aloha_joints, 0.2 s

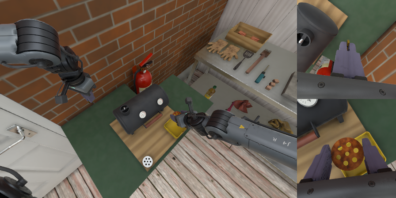R joints 101 21 -126 103 -26 -14 -62, 538 10 176, 39 43 -82, 75 -66 0, 55. L joints -15 122 18 128 -70 24 148, 360 380 343, 0 0 -100, -10 99 0, 3. Torso joints 558. Base. Camera 221 30 796, 47 23 -85, 44 -90 0
[-0.256, 2.135, 0.321, 2.240, -1.229, 0.427, 2.581, 0.03, 1.766, 0.363, -2.196, 1.793, -0.459, -0.253, -1.078, 0.59, 0.558, 0.000, 0.000, 0.000]

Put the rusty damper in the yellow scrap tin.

[-0.256, 2.135, 0.321, 2.240, -1.229, 0.427, 2.581, 0.00, 1.639, 0.386, -2.183, 1.719, -0.418, -0.284, -1.187, 0.48, 0.558, 0.000, 0.000, 0.000]
